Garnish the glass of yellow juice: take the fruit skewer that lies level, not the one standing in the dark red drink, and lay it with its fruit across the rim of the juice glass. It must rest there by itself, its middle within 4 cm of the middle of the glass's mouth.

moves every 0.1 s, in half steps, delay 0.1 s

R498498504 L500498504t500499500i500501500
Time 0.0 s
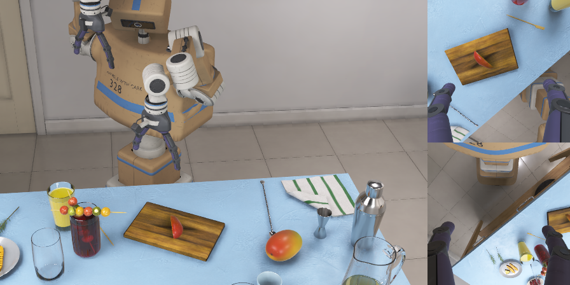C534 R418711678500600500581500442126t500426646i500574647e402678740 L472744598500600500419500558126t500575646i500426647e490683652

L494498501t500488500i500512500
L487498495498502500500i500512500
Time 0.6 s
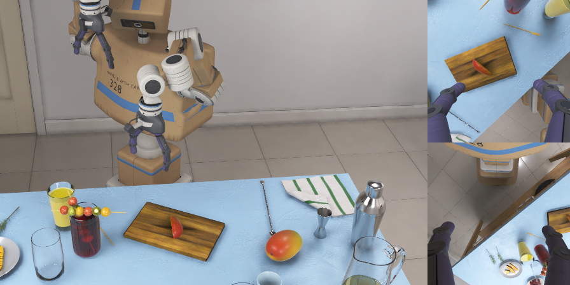C534 R418711678500600500581500442126t500426646i500574647e402678740 L466744594496600496423500564095t500558647i500446647e488684651

L470498483487518509500t500494500i500511500
L470498483485518509500t500493500i500511500
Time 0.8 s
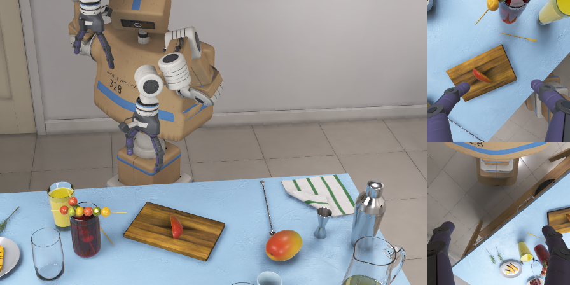C534 R418711678500600500581500442126t500426646i500574647e402678740 L463744591492599492428500569086t500555647i500452647e486684652

L470498483485520511500t500492500i500511500
L470498485487518511500t500492500i500511500
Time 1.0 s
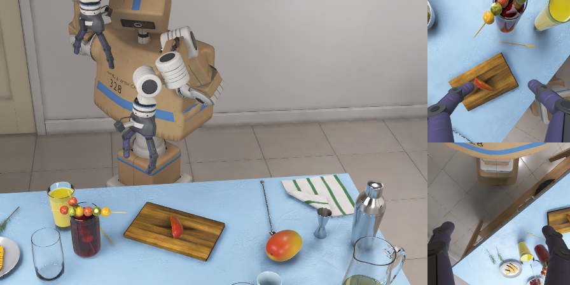C534 R418711678500600500581500442126t500426646i500574647e402678740 L459744589487598487433501575074t500549647i500459647e484685652

L470498485487518509500t500492500i500505500
L470498483487518509500t500492500i500505500
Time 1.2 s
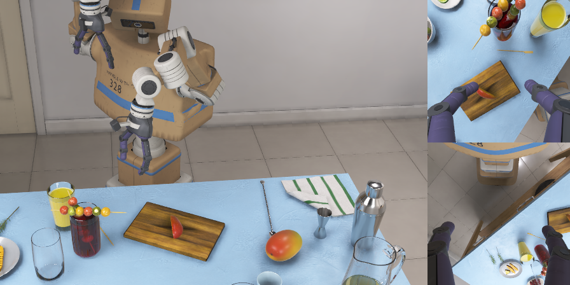C534 R418711678500600500581500442126t500426646i500574647e402678740 L456744586483597484439503579063t500544647i500464647e482685652

L470500483487518511500t500493500
L470500483487518511500t500497500i500507499
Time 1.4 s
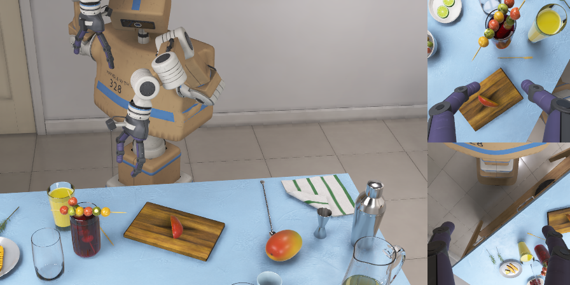C534 R418711678500600500581500442126t500426646i500574647e402678740 L452744584478596481444504583057t500539647i500466647e481686652

L470500483485520511500t500485497i500524494
L470500483485518509500t500494499i500507499
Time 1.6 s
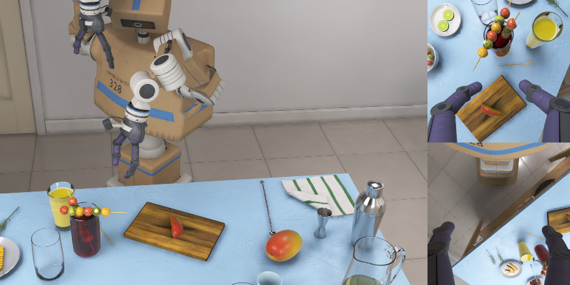C534 R418711678500600500581500442126t500426646i500574647e402678740 L449745582472593478450506587044t500535646i500474645e480687652

L470502485487518509500t500498500i500493501
L470502483487518511500
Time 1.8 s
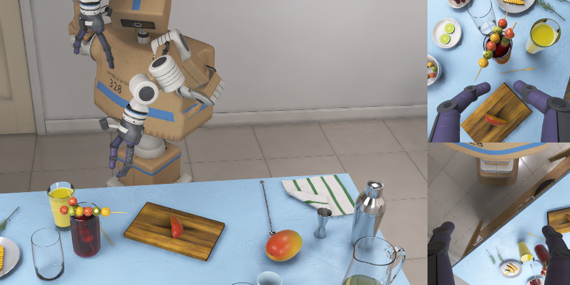C534 R418711678500600500581500442126t500426646i500574647e402678740 L445745579468591475456509589039t500531645i500476645e479688651

L472502483487518511500
L472504483487518509500t500501500
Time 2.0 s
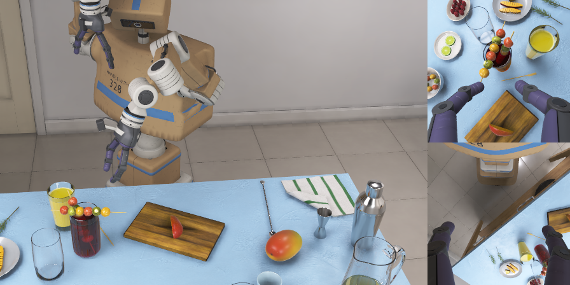C534 R418711678500600500581500442126t500426646i500574647e402678740 L442746577462589473462511592047t500532646i500469646e478689650

L470506483487518511500
L470506483487518511500
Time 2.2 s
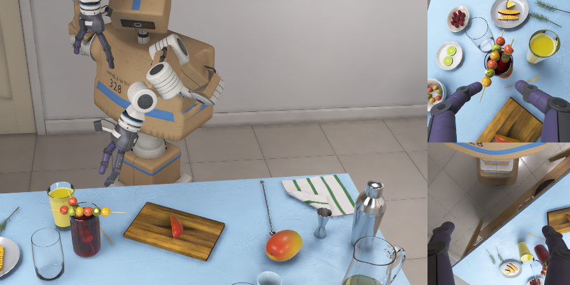C534 R418711678500600500581500442126t500426646i500574647e402678740 L439747575457586472468514594048t500533646i500468646e478691648

L472508485487518509500
L472510485489516509500
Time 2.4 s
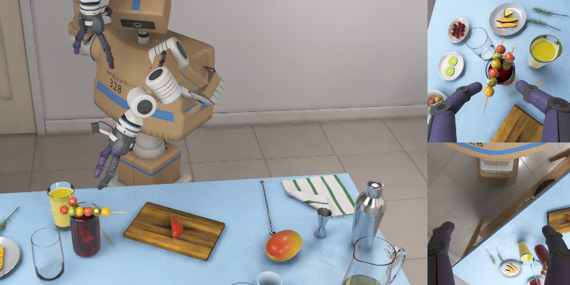C534 R418711678500600500581500442126t500426646i500574647e402678740 L435748572452583471474518595049t500533646i500468646e478693647

L475514486491512507500
L481512492494506505500
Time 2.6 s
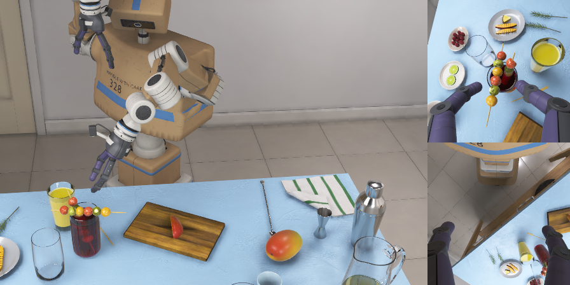C534 R418711678500600500581500442126t500426646i500574647e402678740 L432749570449581471478520595049t500533646i500468646e477695645

L490508497
hold
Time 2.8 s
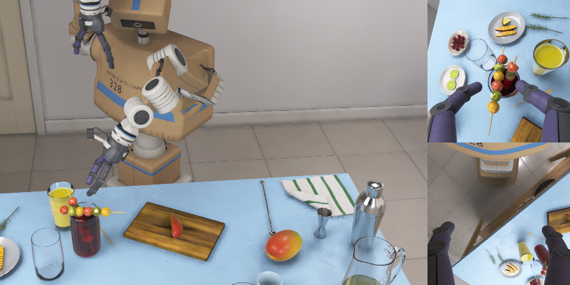C534 R418711678500600500581500442126t500426646i500574647e402678740 L431751569448580471479521596049t500533646i500468646e477696644

hold
hold
hold
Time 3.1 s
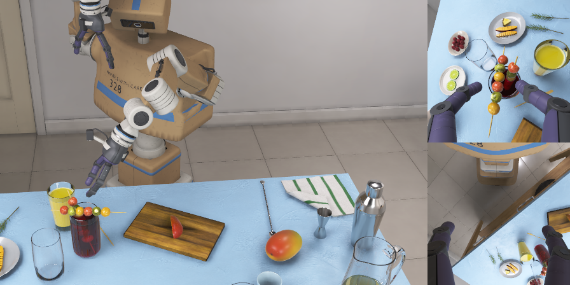C534 R418711678500600500581500442126t500426646i500574647e402678740 L431751569448580471479521595049t500533646i500468646e477696644

hold
L499494508
hold
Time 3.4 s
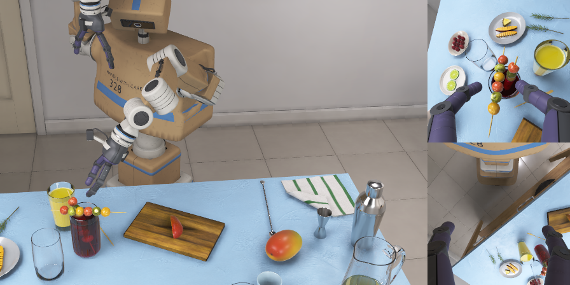C534 R418711678500600500581500442126t500426646i500574647e402678740 L431751570448580471479521595049t500533646i500468646e477696644

hold
hold
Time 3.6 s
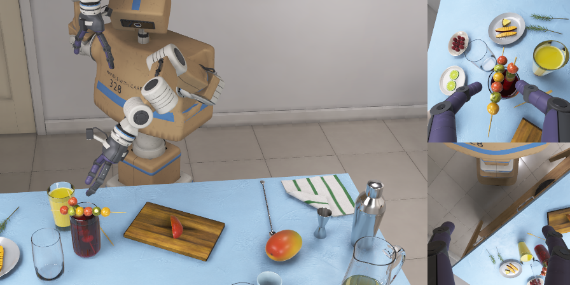C534 R418711678500600500581500442126t500426646i500574647e402678740 L431750570448580471479521595049t500533646i500468646e477696644

L500510500500502500500t500497500i500503500
L499526494t500495500i500505500
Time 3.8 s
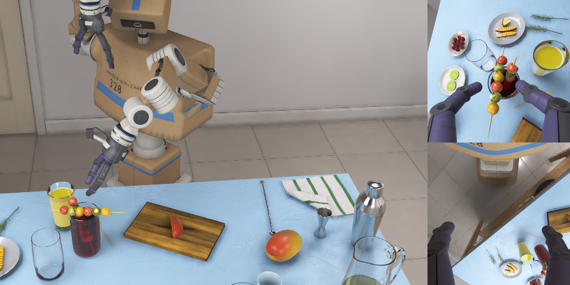C534 R418711678500600500581500442126t500426646i500574647e402678740 L431751570447580471479521596048t500532646i500468646e477696644

L499538490500504500500
L499544488498504500500t500499500i500501500
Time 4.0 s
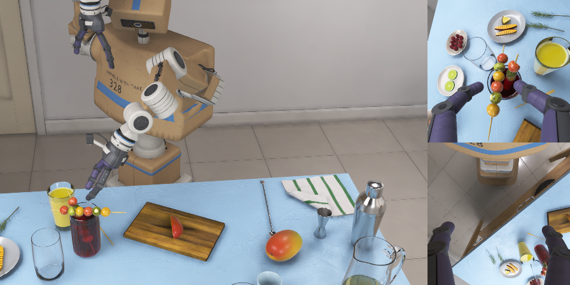C534 R418711678500600500581500442126t500426646i500574647e402678740 L431757568447580472481521596040t500529646i500472646e477699641

L499544490498504500500t500496499i500506499
L499540494t500500501i500501500
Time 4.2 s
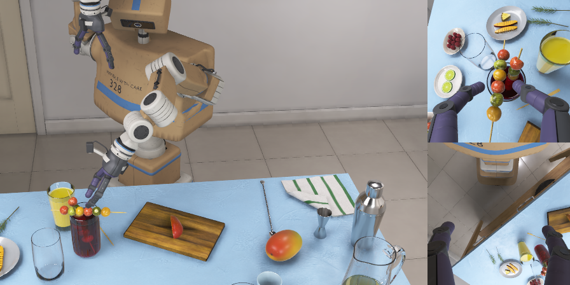C534 R418711678500600500581500442126t500426646i500574647e402678740 L431761566447580473482521596039t500528646i500472646e476702640

L502532496t500497499i500505499
L502522498t500501500i500499500
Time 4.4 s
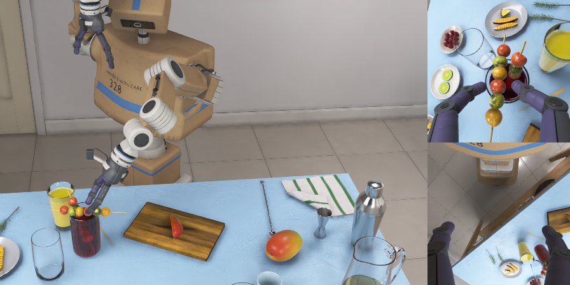C534 R418711678500600500581500442126t500426646i500574647e402678740 L431765565447580473482521596036t500527646i500474646e475704638

L500510502t500499500
Li500499501
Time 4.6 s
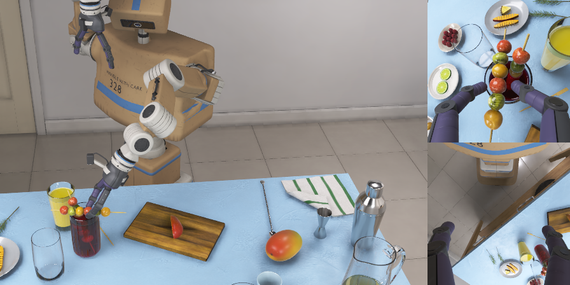C534 R418711678500600500581500442126t500426646i500574647e402678740 L431767565447580473482521596036t500527646i500474646e475705638

hold
L500496504
Lt500495500i500505500
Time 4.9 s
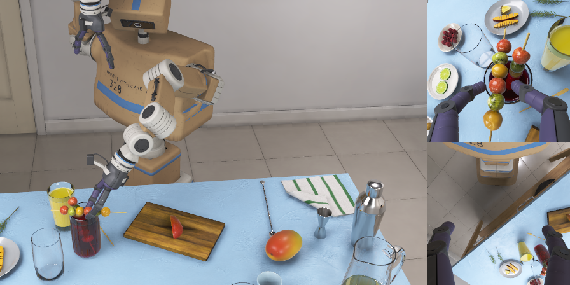C534 R418711678500600500581500442126t500426646i500574647e402678740 L431767565447580473482521596036t500526646i500474647e475705638

hold
Lt500495500i500505500
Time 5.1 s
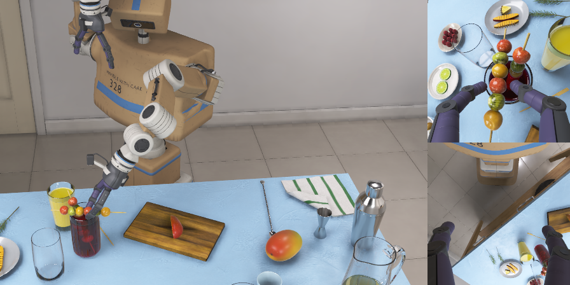C534 R418711678500600500581500442126t500426646i500574647e402678740 L431767565447580473482521596029t500523646i500477647e475705638

Lt500495500i500505500
Lt500496500i500505500
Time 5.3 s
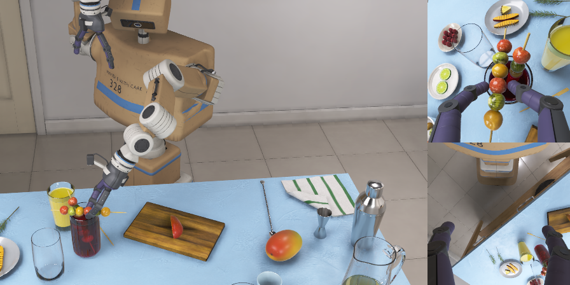C534 R418711678500600500581500442126t500426646i500574647e402678740 L431767565447580473482521596024t500520646i500479647e475705638

Lt500495500i500501500
Lt500498499i500505498
Lt500495498i500510497
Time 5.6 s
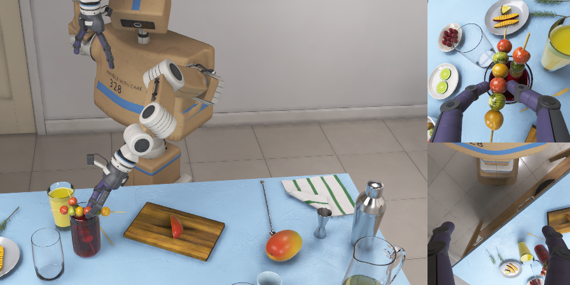C534 R418711678500600500581500442126t500426646i500574647e402678740 L431767565447580473482521596022t500518646i500479647e475705638

L500494504i500511496
L500488504t500493498i500511497
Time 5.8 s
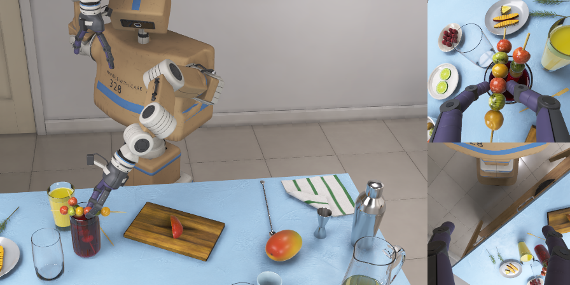C534 R418711678500600500581500442126t500426646i500574647e402678740 L431767565447580473482521596021t500519646i500481647e475705638

L500478504i500510497
L499470506
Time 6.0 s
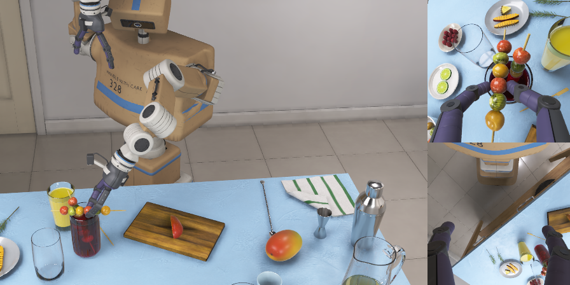C534 R418711678500600500581500442126t500426646i500574647e402678740 L431766565447580473482521596020t500518646i500482646e476704638

L501468506
L500468504
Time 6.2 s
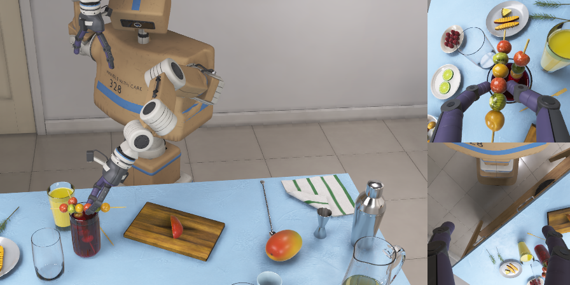C534 R418711678500600500581500442126t500426646i500574647e402678740 L431763565447580473482521596020t500518646i500482646e477703638

L500474504
L500484504
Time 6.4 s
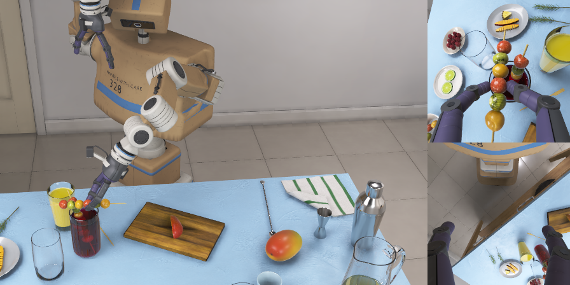C534 R418711678500600500581500442126t500426646i500574647e402678740 L431760565447580472482521596020t500518646i500482646e478703638

hold
hold
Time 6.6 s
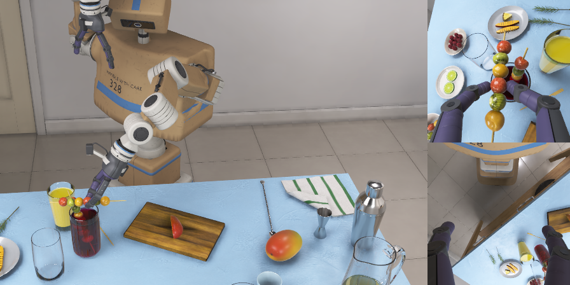C534 R418711678500600500581500442126t500426646i500574647e402678740 L431759565447580472482521596020t500518646i500482646e478703638

L499498506
L499488506
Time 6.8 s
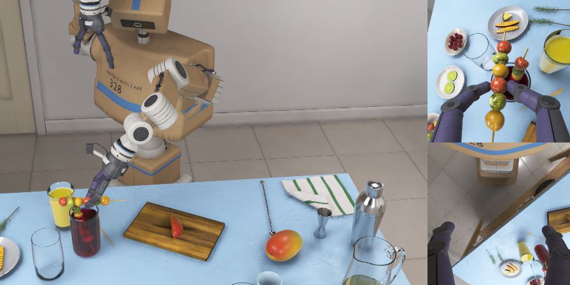C534 R418711678500600500581500442126t500426646i500574647e402678740 L431759565447580473482521596020t500518646i500482646e478703638

L500472504
L497454510500502500500
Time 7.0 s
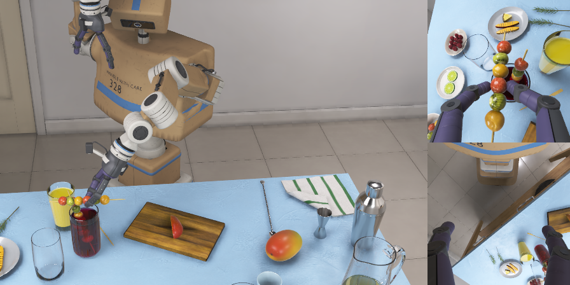C534 R418711678500600500581500442126t500426646i500574647e402678740 L431756565447580473482521596020t500518646i500482646e479702638

L488442519500506500500
L473446535500510500500
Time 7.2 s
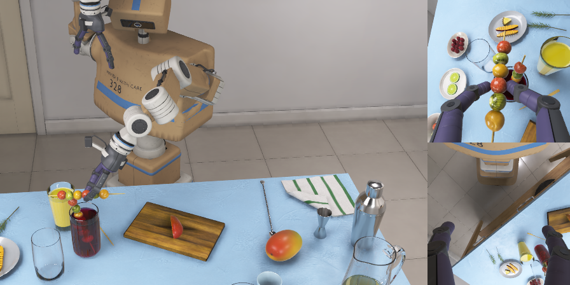C534 R418711678500600500581500442126t500426646i500574647e402678740 L430750566446580474484521596020t500518646i500482646e482701637

L455466555500514500500
L442492568500516500500e459482538
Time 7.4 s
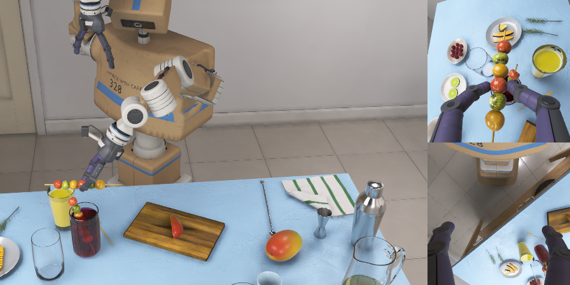C534 R418711678500600500581500442126t500426646i500574647e402677740 L425746571445580477489521597020t500518646i500482646e480700639

L441514572500516500500e450482543
L446532567500516500500
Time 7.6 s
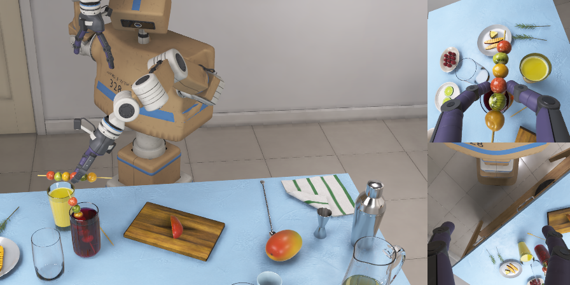C534 R418711678500600500581500442126t500426646i500574647e402678740 L418748579444580480495521598020t500518646i500482646e474697645

L451546559500516500500
L461556550500516500500
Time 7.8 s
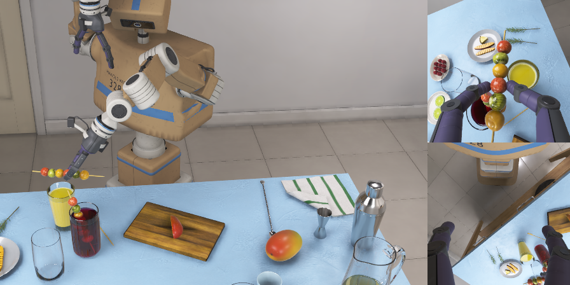C534 R418711678500600500581500442126t500426646i500574647e402678740 L413753585443580483501521598020t500518646i500482646e468697649

L471560537500514500500
L484554524500508500500
